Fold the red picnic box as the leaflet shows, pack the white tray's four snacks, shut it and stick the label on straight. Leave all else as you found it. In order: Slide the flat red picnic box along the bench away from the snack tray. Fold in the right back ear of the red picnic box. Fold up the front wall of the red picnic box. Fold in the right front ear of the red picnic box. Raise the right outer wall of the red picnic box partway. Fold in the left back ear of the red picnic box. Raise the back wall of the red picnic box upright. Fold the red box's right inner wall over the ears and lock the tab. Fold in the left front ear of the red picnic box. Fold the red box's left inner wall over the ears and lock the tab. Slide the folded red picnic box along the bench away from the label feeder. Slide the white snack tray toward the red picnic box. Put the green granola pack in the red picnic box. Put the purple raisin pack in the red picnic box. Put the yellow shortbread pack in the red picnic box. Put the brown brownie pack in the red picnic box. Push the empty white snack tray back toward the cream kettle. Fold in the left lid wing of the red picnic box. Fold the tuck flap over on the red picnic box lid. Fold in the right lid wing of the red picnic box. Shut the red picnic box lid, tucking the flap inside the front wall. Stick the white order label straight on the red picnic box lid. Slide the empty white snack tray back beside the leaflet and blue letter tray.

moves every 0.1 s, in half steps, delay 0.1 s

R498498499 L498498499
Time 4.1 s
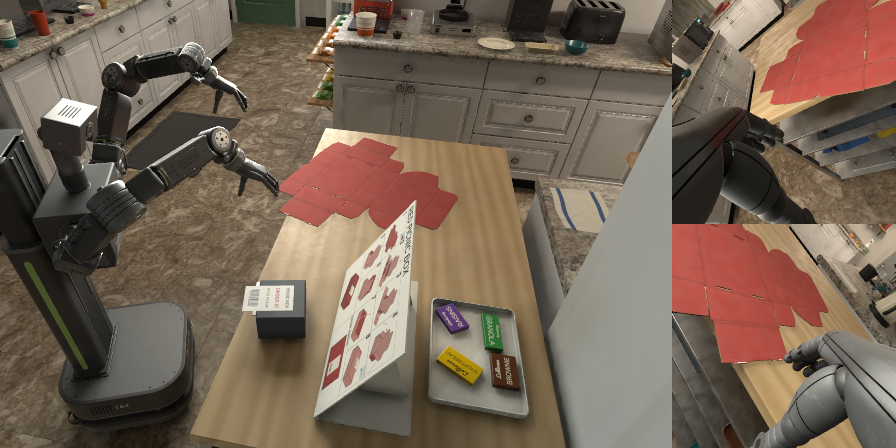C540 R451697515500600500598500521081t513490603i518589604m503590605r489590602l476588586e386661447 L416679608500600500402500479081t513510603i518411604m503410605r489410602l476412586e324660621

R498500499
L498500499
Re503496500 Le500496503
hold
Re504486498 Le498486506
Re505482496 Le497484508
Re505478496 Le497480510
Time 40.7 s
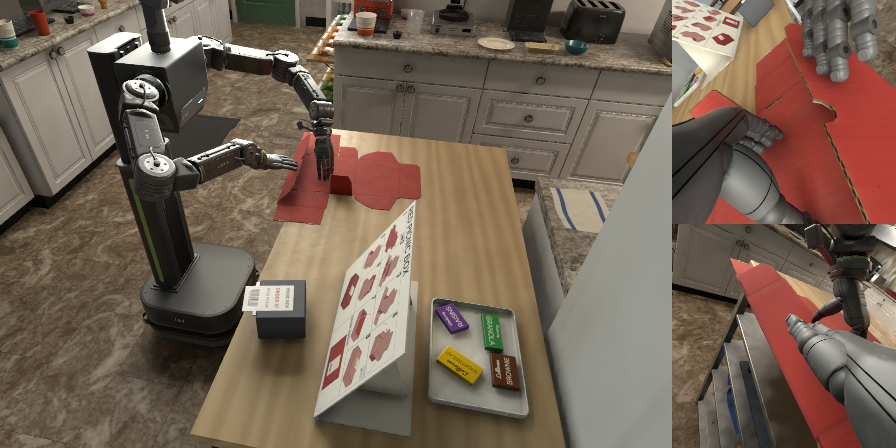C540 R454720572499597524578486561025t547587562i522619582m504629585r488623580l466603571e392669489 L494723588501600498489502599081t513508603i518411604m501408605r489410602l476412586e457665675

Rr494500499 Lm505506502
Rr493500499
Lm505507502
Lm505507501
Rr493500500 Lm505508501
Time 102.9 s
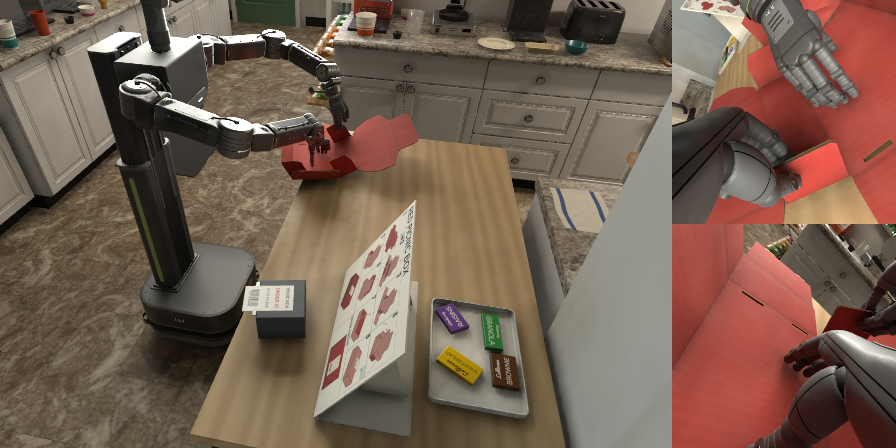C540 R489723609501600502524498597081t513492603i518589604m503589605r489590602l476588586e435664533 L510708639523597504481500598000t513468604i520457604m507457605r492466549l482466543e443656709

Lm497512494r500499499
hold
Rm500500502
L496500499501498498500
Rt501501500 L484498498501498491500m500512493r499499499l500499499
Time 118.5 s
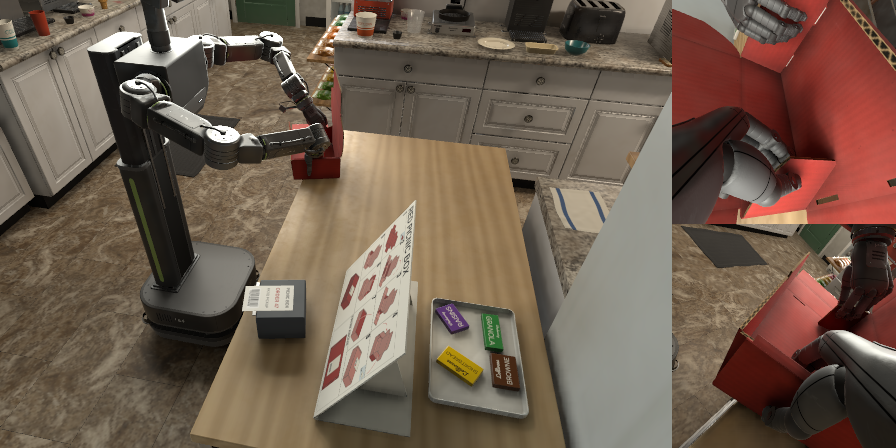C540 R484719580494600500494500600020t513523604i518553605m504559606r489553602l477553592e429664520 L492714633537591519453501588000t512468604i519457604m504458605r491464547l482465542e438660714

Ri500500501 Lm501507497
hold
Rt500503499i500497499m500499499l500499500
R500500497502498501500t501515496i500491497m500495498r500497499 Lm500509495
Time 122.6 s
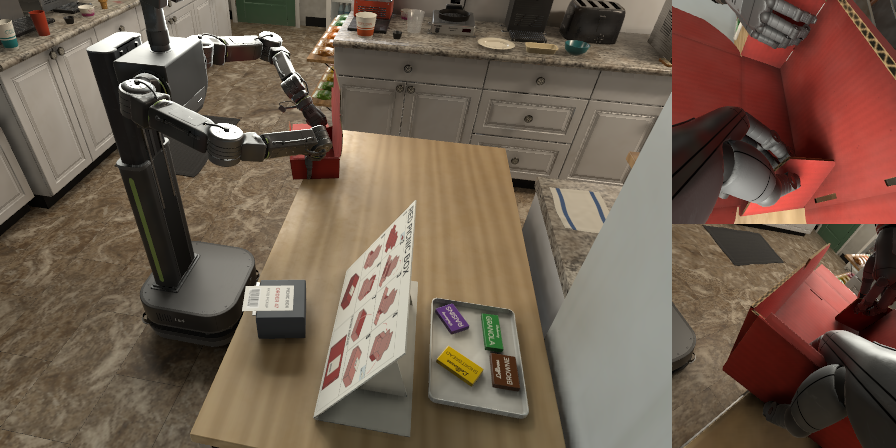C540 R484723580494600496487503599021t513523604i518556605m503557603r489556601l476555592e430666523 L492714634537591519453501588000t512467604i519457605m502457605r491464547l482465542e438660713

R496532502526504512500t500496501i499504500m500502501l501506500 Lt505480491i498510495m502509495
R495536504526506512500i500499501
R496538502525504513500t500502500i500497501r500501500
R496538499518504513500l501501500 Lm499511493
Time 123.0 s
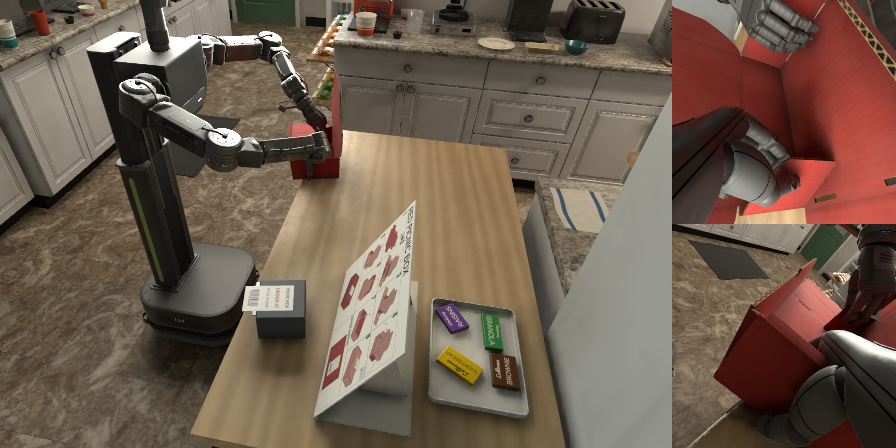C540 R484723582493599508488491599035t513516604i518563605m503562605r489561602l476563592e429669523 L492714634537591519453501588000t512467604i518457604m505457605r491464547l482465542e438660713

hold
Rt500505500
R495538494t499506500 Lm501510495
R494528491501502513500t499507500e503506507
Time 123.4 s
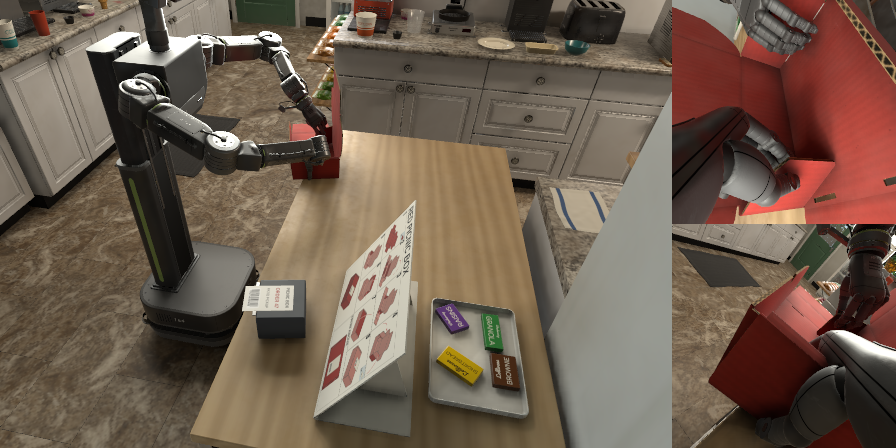C540 R484723583493599514489486598036t513513605i518561605m503562605r489562602l476563592e428671522 L492714634537591519453501588000t511467604i518457604m503457605r491464547l482465542e438660713

R495516486496500512500t499508500
R496504485492500511500
R497492483490502507500t500507499
R497482483488502506500t501506499
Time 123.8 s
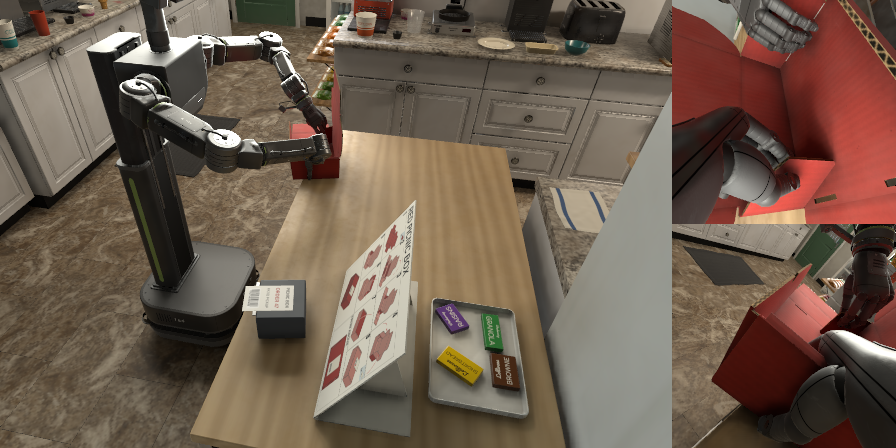C540 R484722582491599508488491599032t512517605i518561605m503562605r489562602l476563592e429668522 L492714633537591519453501588000t512467604i518457604m503458605r491464547l482465542e438660713

R498474486489502505500
R497476493t500498500 Lt504481492i499511495
R498484499496500502500t500496500
hold
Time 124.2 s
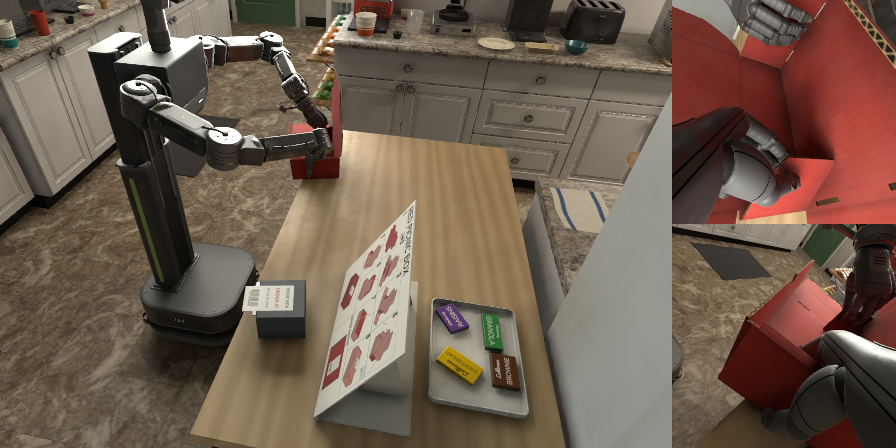C540 R484719579490599503489496599028t512521604i518561605m503562605r489562602l477563592e429665521 L492714633537591519453501588000t512467604i519457604m503458605r491464547l482465542e438660713

Li498509496
Rt500499500
hold
hold
hold
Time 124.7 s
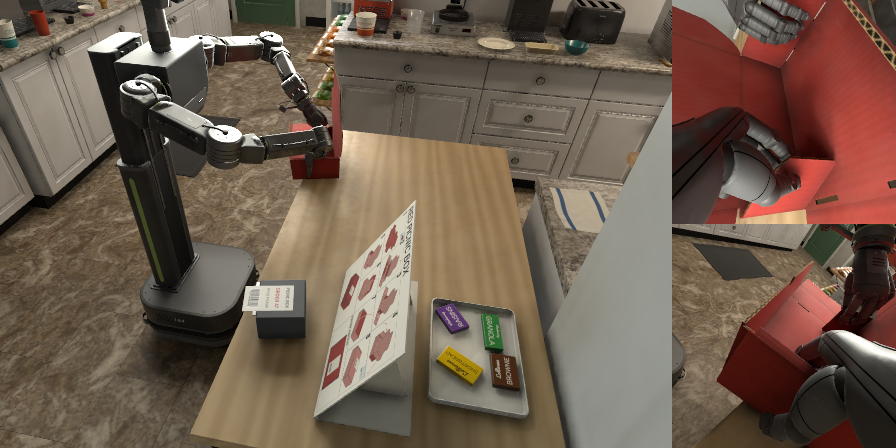C540 R484719580489599502489497599032t512518604i518561605m503562605r489562602l477563592e430665522 L492714633537591519453501588000t512468604i520457604m503458605r491464547l482465542e438660714

R499502502
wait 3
R500500500t500502501i500497500m500498501r500497500l500497500
R501500498501498498500t500504501i500494500m500496501r500495500l500495500
Rt500505500m500495500r500495500l500495500 Lt503482492m501509495
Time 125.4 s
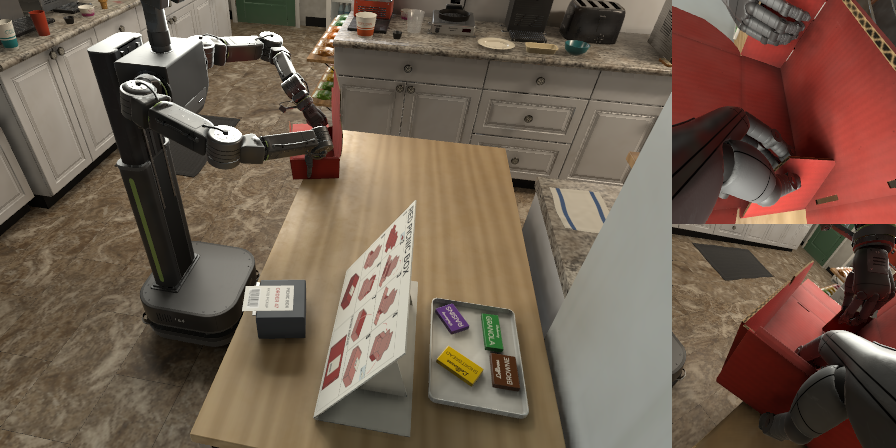C540 R484719580489599502489497599030t512518605i518560605m503561605r489560602l477562592e430665522 L492714633537591519453501588000t512468604i520457604m503458605r491464547l482465542e438660714

R503500500503498500500t500506500i500494500m500494500r500495500l500495500
R503500500502498501500t500506500i500494500m500494500r500495500l500495500
R503500500502496501500t500505500i500494500m500495500r500495500l500495500 Lt503483493
R501500498t500506500i500494500m500494500r500495500l500495500
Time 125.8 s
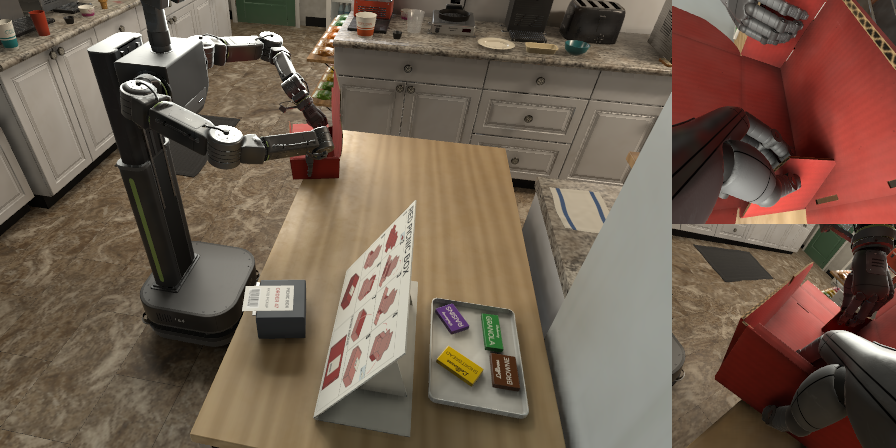C540 R485719580489599503487496599015t512525605i518552606m503553606r489554602l477555592e430665522 L492714633537591519453501588000t512468604i520457604m505458605r491464547l482465542e438660714

R501500498t500506500i500494500m500494500r500495500l500495500
Rt500501500i500494500m500494500r500495500l500495500
Rt500500499i500498499m500494499r500495500l500495500
Rt500508498i500496498m500498499r500493500l500493500
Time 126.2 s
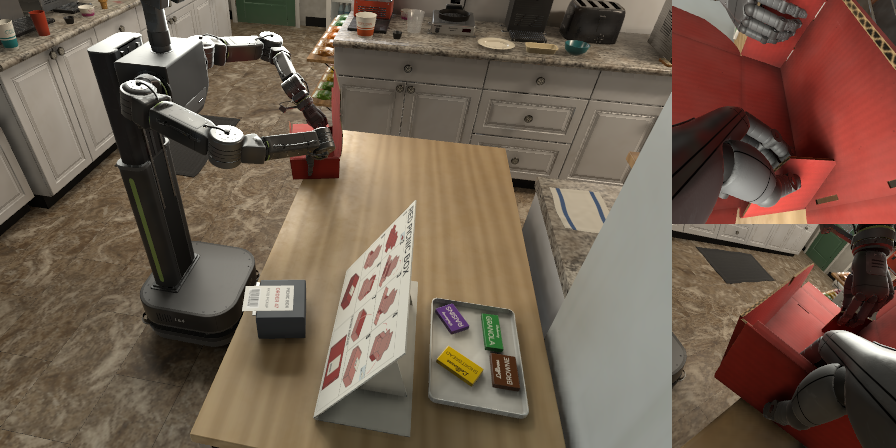C540 R485719579489599503486495599007t513527605i518547606m503547606r489548602l477549592e430665523 L492714633537591519453501588000t512468604i520457604m505458605r491464547l482465542e438660714

R500500497t501517495i499493497m500498498r500494500
Rt502524491i499489496m500497497r501497499 L500504500
R498500496t502525490i499488496m500495498r501494498l501498499 L501502498
R491500489502506501500i499488495r501494497l502497499 L504500488500506503500
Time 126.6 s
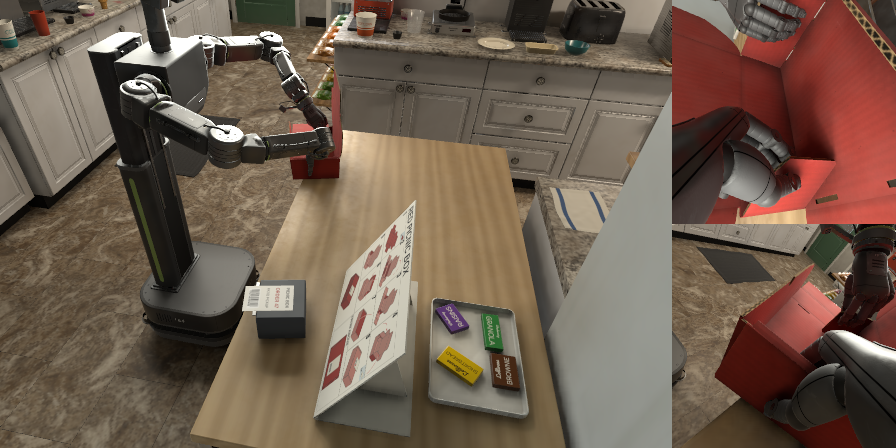C540 R485719579489599503486495599005t513530605i518546606m503547605r489545603l476545592e430665523 L492714633537591519453501588000t512468604i520457604m505458605r491464547l482465542e438660714

R482500477502512501500t502523491 L507502473502512501500
R476500465500518500500t502523490 L508502461500516500500
R474500461500520500500 L508502454500518500500
R472500460500520500500e466492448 L507502453500520500500e525494469
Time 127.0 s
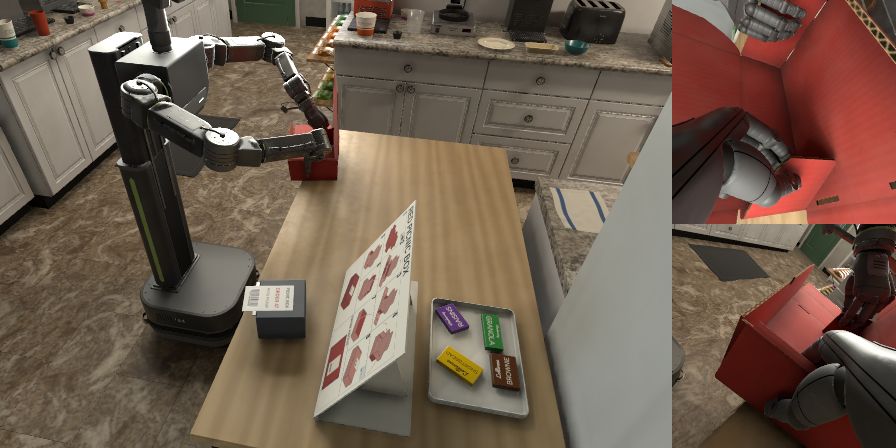C540 R483719576489599504492495600004t513529605i517546606m503546605r489545603l476545592e428665519 L494714629537591517458500591000t512468604i520457604m505458605r491464547l482465542e440660712

R473500463500520500500 L508502454500520500500i497510495
R473500463500520500500 L508502454500520500500
R473500463502520501500 L508502454502518501500
R473500463502520501500 L508502454502520501500
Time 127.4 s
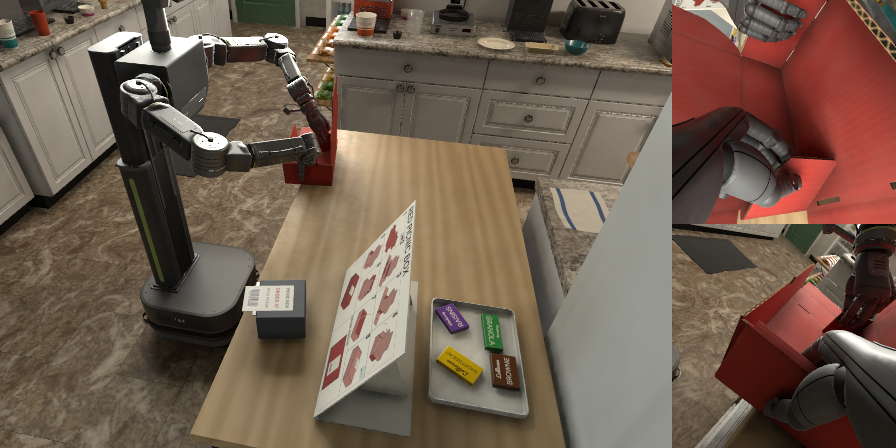C540 R478719570490599505503495600004t513529605i517546606m503546605r489545603l476545592e422664510 L495714622539591513468500595000t513468604i521458604m505459605r491464547l482465542e444659707

R474500464502520501500 L509502457500518500500
R480500473500516500500 L505502469500514500500
L503502482
hold
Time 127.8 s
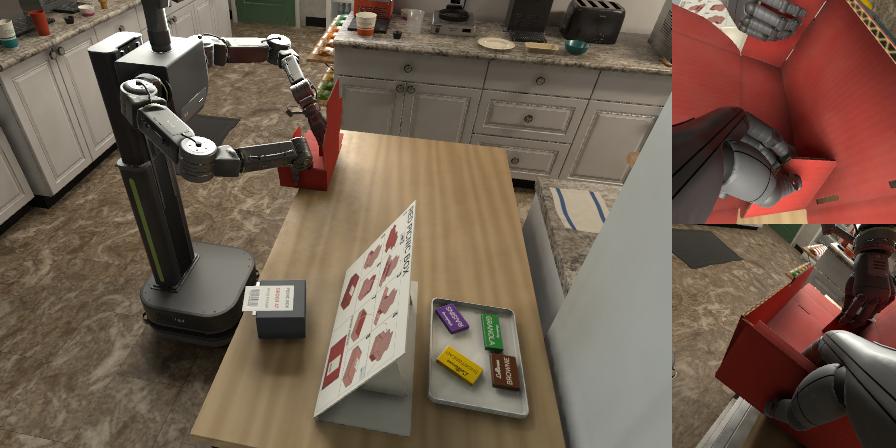C540 R475719565490599506513495599004t513529605i517546606m503546605r489545603l476545592e415664503 L496714615540591509478500597000t513469604i521458604m505459605r491464547l482465542e448658701

hold
hold
L500500500t502486495i497507496m500506496
L500498500t501495499i499502499m500502499
L500494500t500501500i500499500m500499500
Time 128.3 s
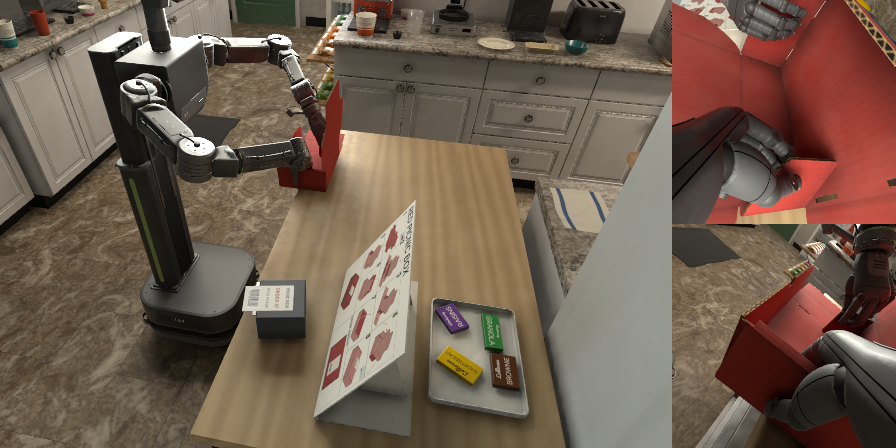C540 R474719565490599506513495599004t513529605i517546606m503546605r489545603l476544592e415664503 L497714615540591509478500598000t513469604i521458604m505458605r491464547l482465542e448658701

Lt500501500i500499500
L498492499t500501500i500498500m500498500
R498498499t501523491i500489496m501496498r502493497l500497499 L498492499t500502500i501497500m500498500
L497490500t500505500i501493501m500493500r500501501l500501501
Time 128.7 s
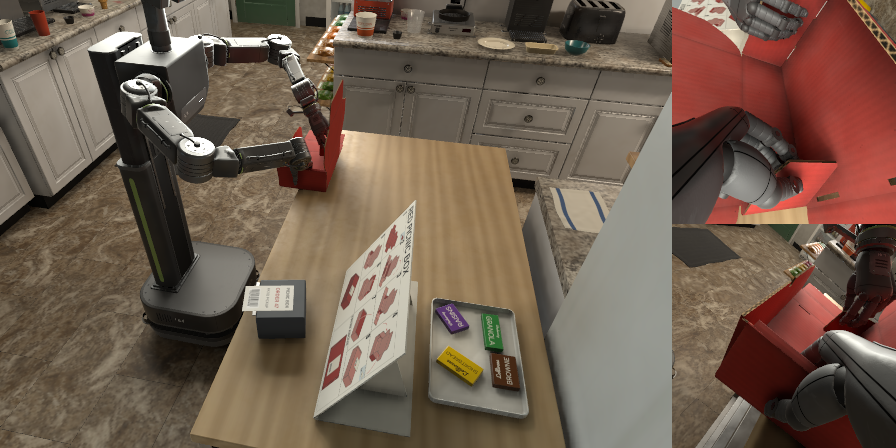C540 R474719565490599506513495599004t513529605i517546605m503546605r489545603l476544592e415664503 L497713615540591509478500598002t512471604i521456604m505456605r491464547l482465542e448658701

L497486500t501511500i501488501m500486500r500501504l501502502
L494464501t501515500i500484501m500482500r500501503l500501503
L492440501500498500500t500517500i500481501m500481500r500501506l500501503
L487430501494490501500t500518500i498481501m500482500l500501505
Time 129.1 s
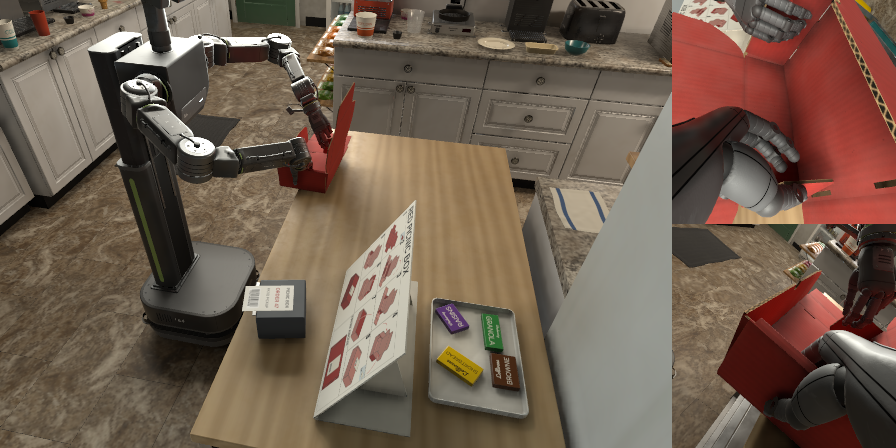C540 R475719565490599506513495599004t513530605i518547606m504546605r490544603l476542592e415664502 L497709615540591509478500598031t513484605i522441605m505440605r491465550l482466545e448656702

L483436503490478503500t500518500i498481500m500482500
L479456502486466505500t500518499i498482499m500482500r500500502
L479476502484460505500t500513498m500485499l501500501
L479492502484456505500i499494499e498512503
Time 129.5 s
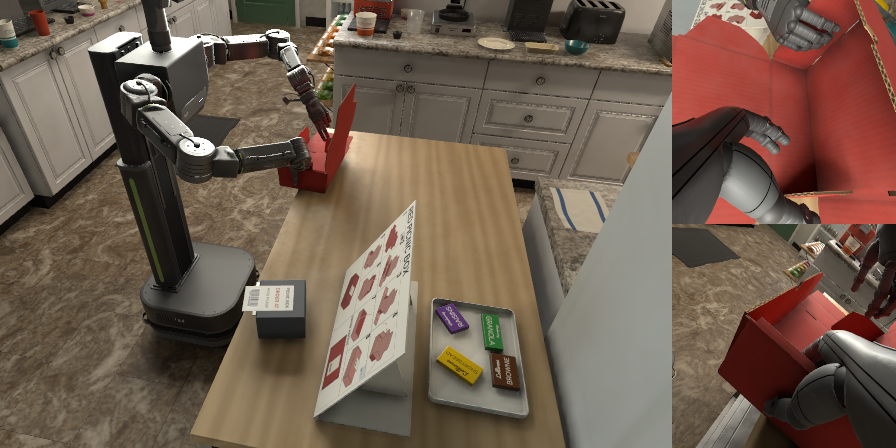C540 R474719565490599506513495599004t514530605i518547606m504546605r490543603l476542592e415664502 L494700615538592509468504595072t513504605i520419606m505419606r491466555l482467549e447654704

Rt499522491i499488495m500497498r500495497l502499500 L479500502481456506500i500496499e498516499
L479502502481456506500t500501500m500499500e500516497
L479504502481456506500e500522497
L479506502482456504500e502520494
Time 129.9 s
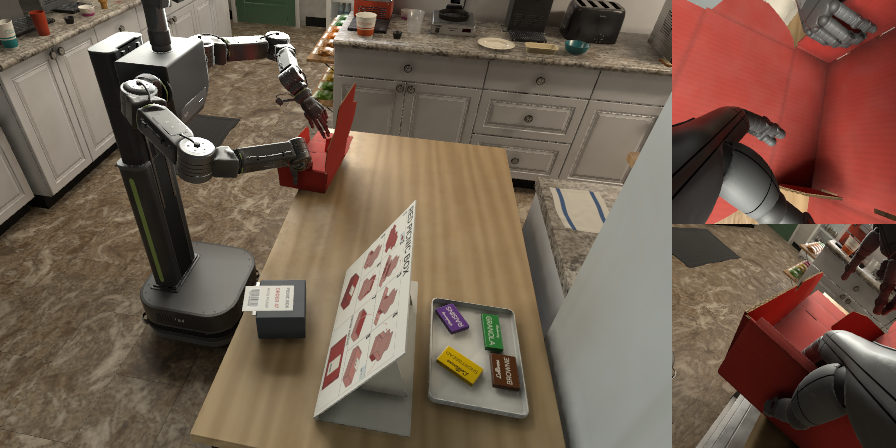C540 R475719565490599506513495599004t514530605i519547606m503546605r489543602l477542592e415664502 L490700615531595508443512581081t513511603i520411604m505410605r492466555l482467550e446657704

L480506500482454504500
L480506500481454506500
L477506501481456506500
L477506501483456507500e509516481
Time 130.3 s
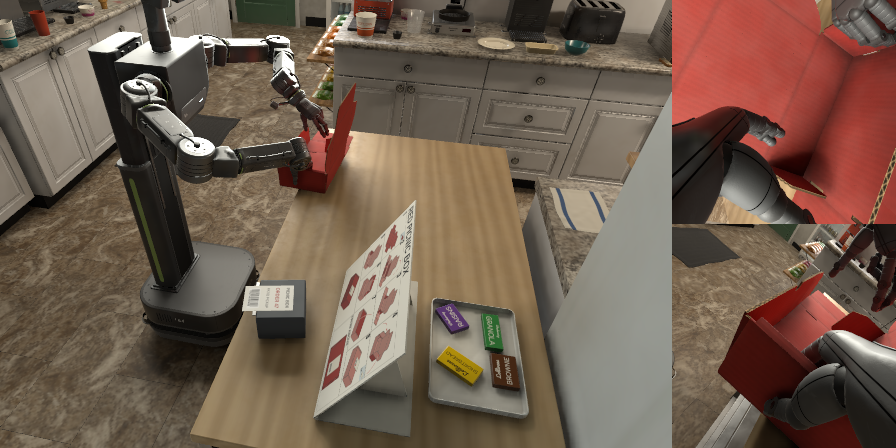C540 R475719565490599506513495599004t514530605i519547606m503546605r489543602l477542592e415664502 L488701616527596506425517564081t513511603i520411604m505410605r492466555l482467550e446659703

L477506501483456507500e512498479
L479506502483456507500e515482479
L479506502482456504500e518468479
L477506501482456504500e524438470
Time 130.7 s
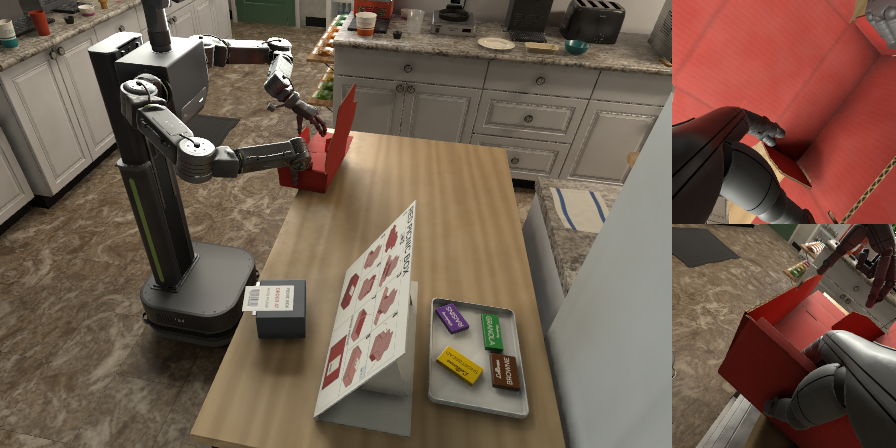C540 R475719565490599506513495599004t514530605i519547606m503546605r489543602l477542592e415664502 L484702616521598501410519538081t512511603i520411604m505410605r492466555l482467550e449659700

Re502500501 L479506502484458505500e527412460
Rm500497499l500499499 L484502501488470503500e520422462
L493500503493482503500
hold
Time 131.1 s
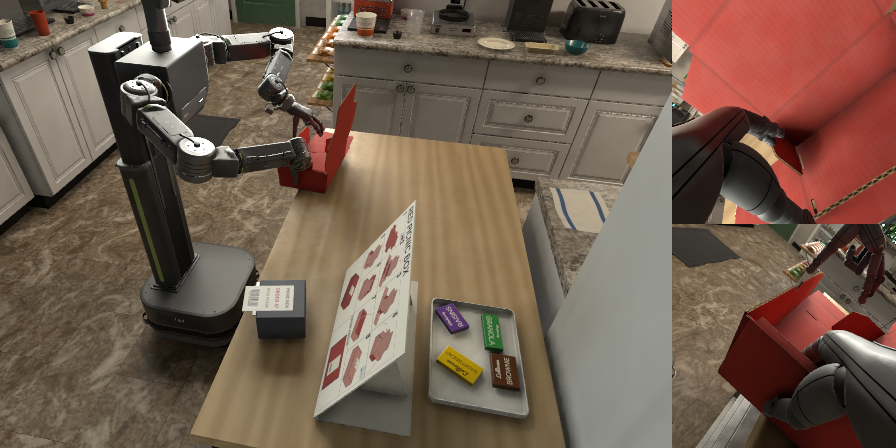C540 R475719565490599506513495599004t514530605i519547606m503546605r489543602l477542592e415664502 L481704616520598497403520516081t512511603i520411604m505410605r492466555l482467550e452647695

hold
hold
hold
hold
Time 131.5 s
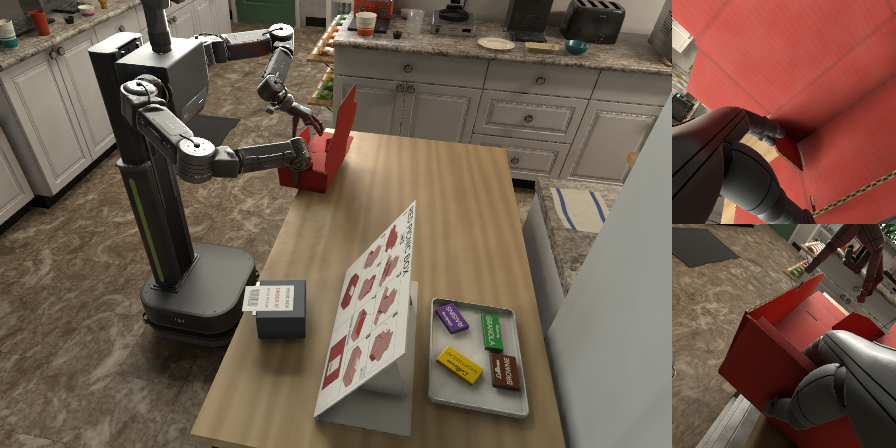C540 R475719565490599506514495599004t514530605i519547606m503546605r489543602l476542591e415664502 L481704616519598497403519514081t512511603i520411604m505410605r492466555l482467550e452647694

L497498500
L496498499
Rt498522491i498487495
hold
L497498500
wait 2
Li500499500
Lt500505498i499493497m500496499r500501504l500500502
Lt498513493i499486492m499489494r499492525l500500513
Lt499517489i498484489m499483489r496461541l497483534
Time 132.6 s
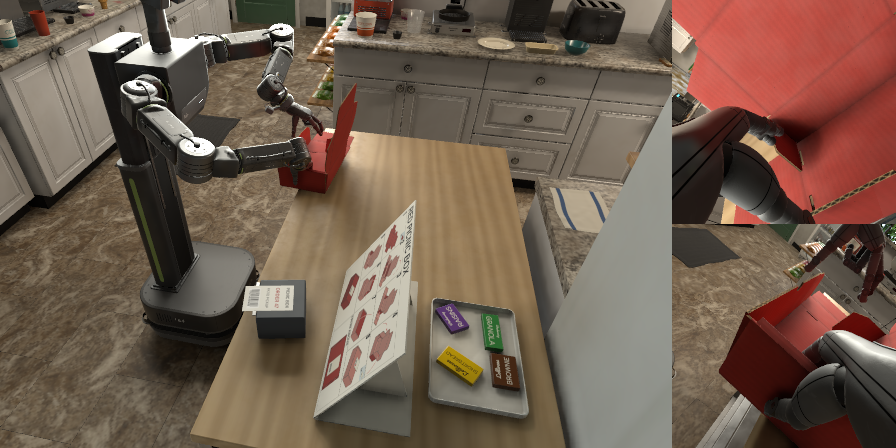C540 R475719565490599506513495599004t513530605i517547606m503546605r489543602l476542591e415664502 L480703616519598497403519514081t512514602i519407603m505408604r491467559l482468551e452647694

Lt500514489i498486488m498484488r498435530l493448532
Lt501509492i499490491r499437508l490430506
Li500495494m499495496l495448488
Li500498497r501486494l500478486
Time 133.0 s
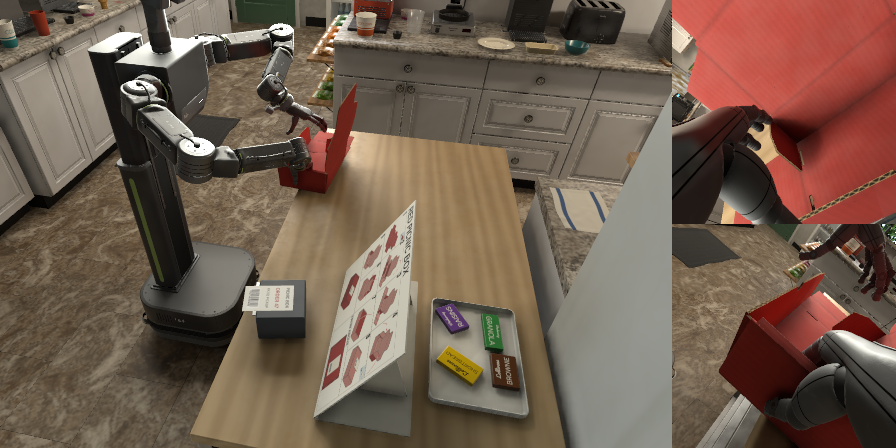C540 R475719565490599506513495599004t513530605i517547606m503546605r489543602l476542591e415664502 L480703616519598497403519514081t512531590i518390591m503390592r489398593l473402578e452647694

Lr500491495l501493492
L502502504500502500500l500496495e499492502
L513510509500506500500r500496497e496482509
L522516514500510500500e493482510
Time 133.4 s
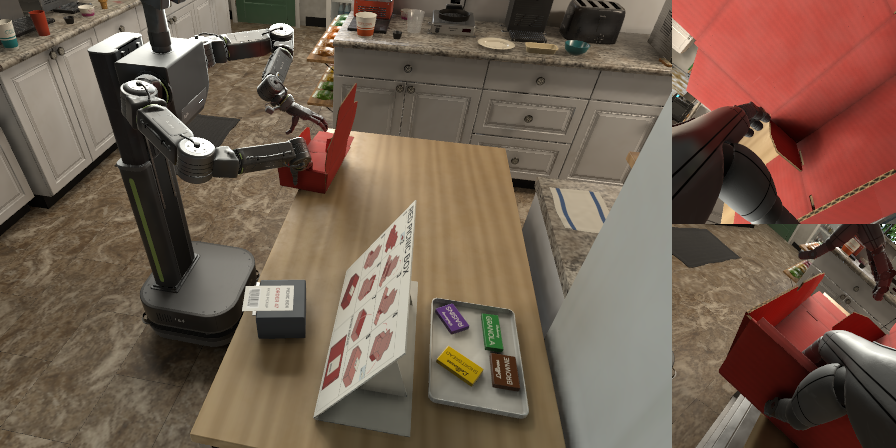C540 R475719565490599506513495599004t513530605i517547606m503546605r489543602l476542591e415664502 L481704616519598497403519515081t512531589i518390589m503390591r489390588l475396572e452646694

L528520516500512500500e491492516
Rt497522491m500498499r502494497l500499500 L529518514500512500500e491498519
L531516512500510500500
L526516509502508504500
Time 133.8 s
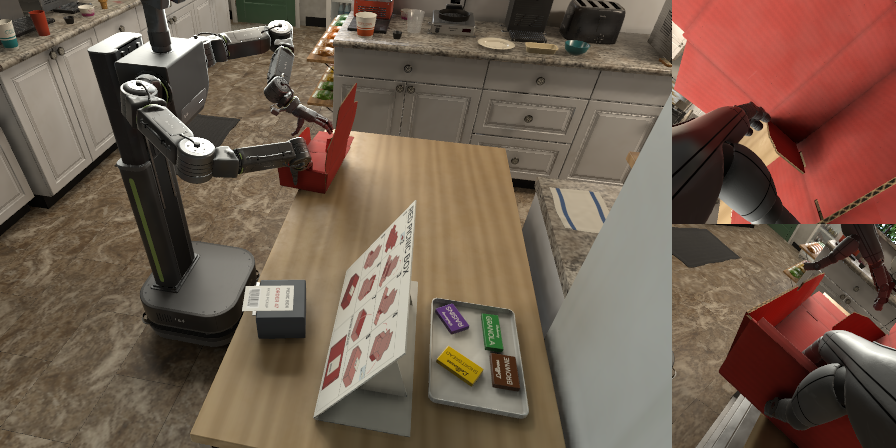C540 R475719565490599506514495599004t513530605i517547606m503546605r490543602l476542592e415663502 L486707618518598496404519521081t512531589i518390589m503390591r489389587l474396571e450644697

L520516502503504510500
Rr501495497l501500500 L513512499503502512500t499499500
hold
Ri500486494r500497498l501500500
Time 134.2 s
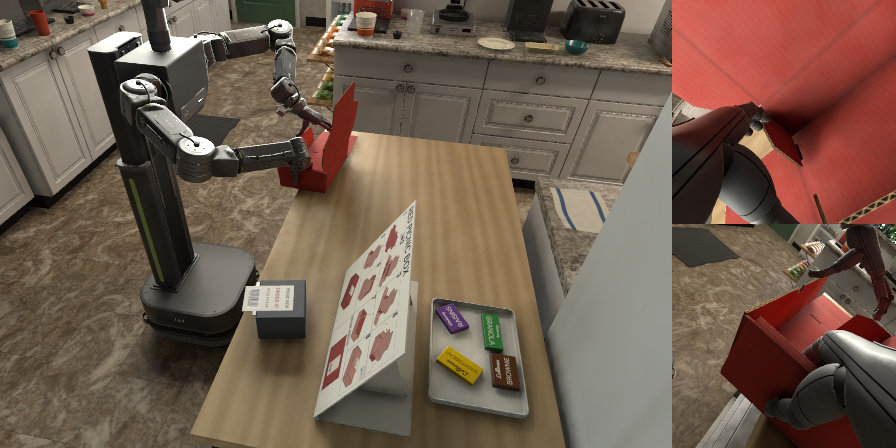C540 R474719565490599506514495599004t513530605i517547606m503546605r490543601l476542592e415663502 L489709618512599497404513524081t512531589i518390589m503390591r489389587l474395571e451644697

Lt500499500
hold
hold
L497500500500500500500t500495506i500505505m500506505r500505505l502505506
L497502500500500503500t500490510i500511509m500511509r500511509l502510510
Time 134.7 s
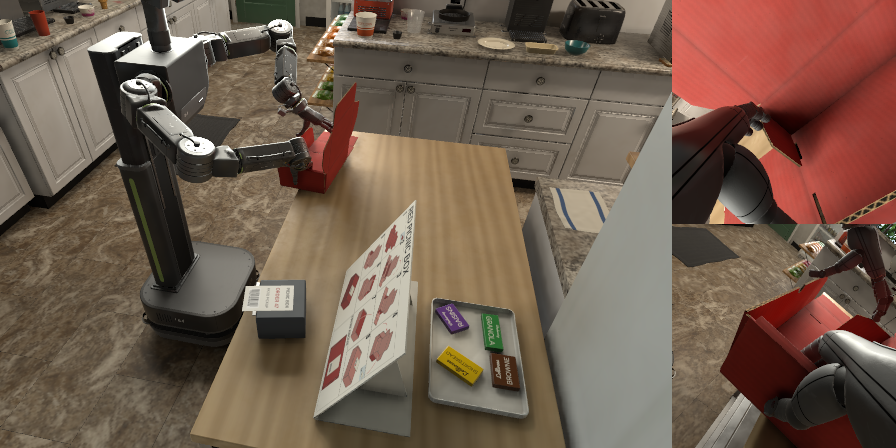C540 R475719565490599506514495599004t513530605i520547606m503546605r490543601l477542592e415663502 L489709618512599497404512524081t513531588i518390590m503390591r489389588l474396571e451644697

L496502502501500506500t500489509i500511509m500513509r500512509l502511510
L496506502501500506500t500500501i500513508m500513508r500512508l500504504
L497508500501500506500t501499499i500501499m500502499r500503502
L497508500501500506500
